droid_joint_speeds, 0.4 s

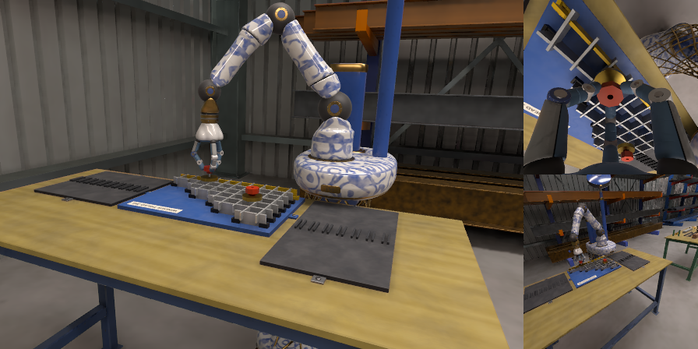R joints 79 29 16 115 -12 38 -162, 236 -377 942, 1 0 -100, -29 96 0, 33, tips 0 -24 146, 21 12 146, -21 12 146. Torso joints 589. Base. Camera 1283 234 1207, -90 -36 -23, -38 93 3

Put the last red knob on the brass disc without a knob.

[0.01, 0.03, 0.02, 0.01, -0.04, -0.03, 0.03, 0.88, 0.000, 0.000, 0.000, 0.000, 0.000, 0.000, 0.000, 0.000, 0.000, -0.001, 0.000, 0.000, 0.000]
